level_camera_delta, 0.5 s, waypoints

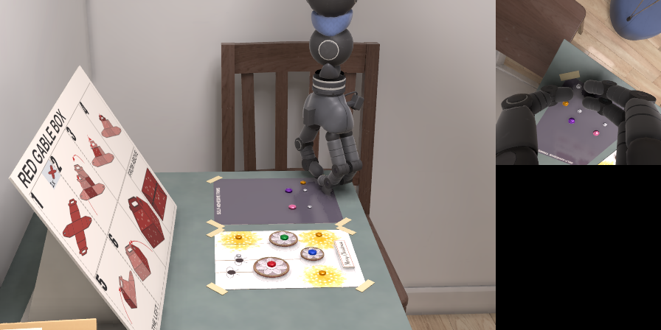R 151 615 1270, 0 100 0, 54 0 -84, 15, tips 0 -19 159, 15 18 160, -15 18 160. Base. Camera 1426, 0 42 91, 100 -1 0

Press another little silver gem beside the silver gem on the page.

R500505499500500500499t500500500i500500500m500501500 B500500500
